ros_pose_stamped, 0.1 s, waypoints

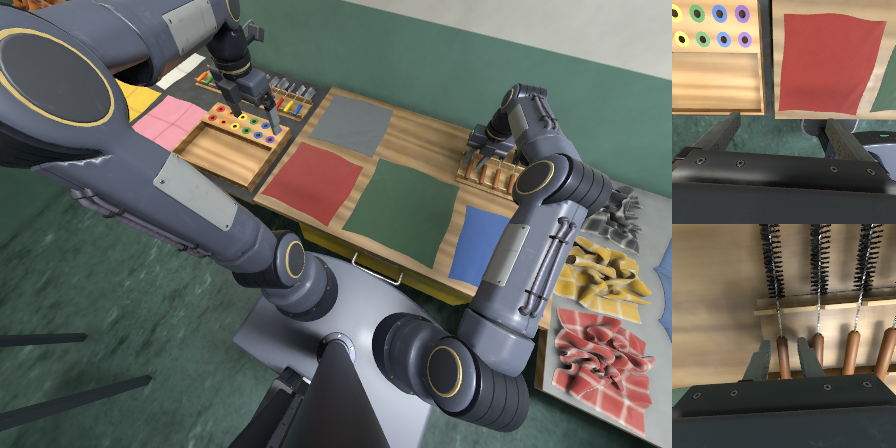R 675 -117 854, 0 0 -100, 8 -100 0, 34. L 326 428 1054, 0 0 -100, 0 -100 0, 110. Base. Head 30 66. Camera 25 30 1464, 35 20 -92, 50 -87 0
right_pose: {position: {x: 0.6750, y: -0.1172, z: 0.8545}, orientation: {x: 0.999, y: 0.042, z: -0.001, w: 0.002}}
right_gripper: {position: 0.0339}
left_pose: {position: {x: 0.3256, y: 0.4277, z: 1.0541}, orientation: {x: 1.000, y: 0.000, z: -0.001, w: 0.001}}
left_gripper: {position: 0.1100}
base: {forward: 0.0000, left: 0.0000, turn_left: 0.000}
head: {pan: 0.519, tilt: 1.154}

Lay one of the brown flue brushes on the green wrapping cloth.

right_pose: {position: {x: 0.6747, y: -0.1172, z: 0.8539}, orientation: {x: 0.999, y: 0.047, z: -0.003, w: -0.001}}
right_gripper: {position: 0.0299}
left_pose: {position: {x: 0.3255, y: 0.4279, z: 1.0540}, orientation: {x: 1.000, y: 0.000, z: 0.000, w: 0.000}}
base: {forward: 0.0000, left: 0.0003, turn_left: 0.000}
